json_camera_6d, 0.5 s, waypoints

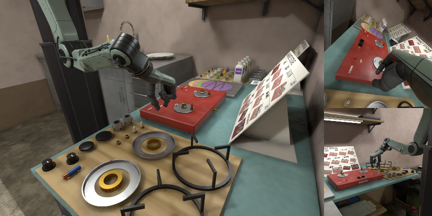R -1 -13 667, 8 88 46, 80 -33 49, 8, tips 20 37 149, 21 76 150, 8 52 89, -14 49 80. Base. Camera 373, -4 -90 -43
{"arm": {"position": [-0.001, -0.013, 0.667], "rotation": [-0.590, -0.331, 0.736, 0.804, -0.331, 0.495], "gripper": 0.008, "thumb": [0.020, 0.037, 0.149], "index": [0.021, 0.076, 0.150], "middle": [0.008, 0.052, 0.089], "ring": [-0.014, 0.049, 0.080]}, "base": [0.000, 0.000, 0.000]}

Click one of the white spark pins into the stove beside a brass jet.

{"arm": {"position": [-0.083, 0.028, 0.665], "rotation": [-0.559, -0.332, 0.759, 0.828, -0.273, 0.490], "gripper": 0.009, "thumb": [0.020, 0.036, 0.149], "index": [0.021, 0.076, 0.150], "middle": [0.007, 0.052, 0.089], "ring": [-0.014, 0.049, 0.079]}, "base": [0.000, 0.000, 0.000]}
